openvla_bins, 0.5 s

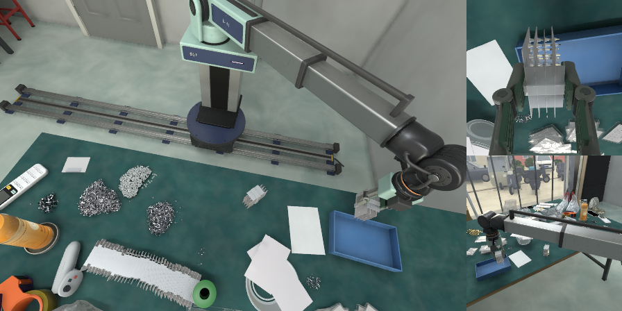R 389 136 592, -7 50 86, 93 34 -12, 35. Base. Camera 693, 7 -50 -86

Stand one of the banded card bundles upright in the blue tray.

168 183 119 129 119 113 59 128 128 128
